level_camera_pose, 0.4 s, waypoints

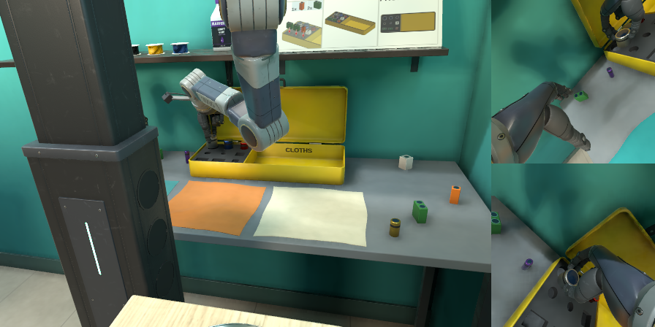R -143 381 1148, 7 100 6, 11 -7 99, 31, tips 15 23 124, 23 68 125, 6 69 125, -10 43 56, -22 42 51. L -396 363 1144, 0 100 0, -51 0 -86, 96, tips 15 12 123, 21 -106 124, 4 -106 125, -13 -107 122, -28 -104 102. Base. Camera 480, -2 39 92, 100 6 0
R464595537507600506511493599031t500500500i500500500m500500500r500500500l500500500 L401591536500600500449500414096t500500500i500500500m500500500r500500500l500500500 B500500500

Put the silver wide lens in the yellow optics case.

R465596543506600506510493599016t501516496i499493498m500493498l501500500
